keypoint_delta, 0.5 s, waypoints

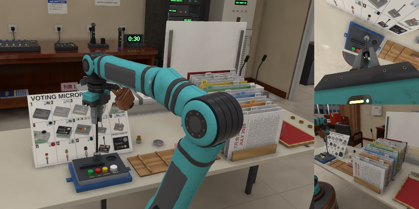R -202 515 1109, 0 100 0, 50 0 87, 18. Base. Camera 737, 2 37 93, 100 -7 0

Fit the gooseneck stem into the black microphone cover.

R500500500506500517492500483 B500500500
